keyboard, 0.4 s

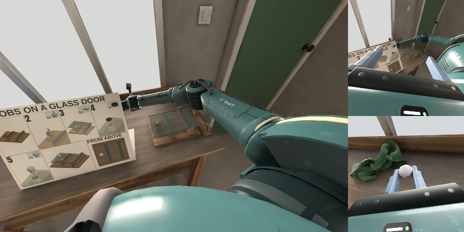R -283 434 567, -52 54 66, 78 -1 62, 31. L -337 63 -18, 47 18 87, 87 9 -49, 110. Base. Head -28 44. Camera 507, 0 69 72, 100 0 0

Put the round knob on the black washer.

R> d64 r16 s46 e5 x30
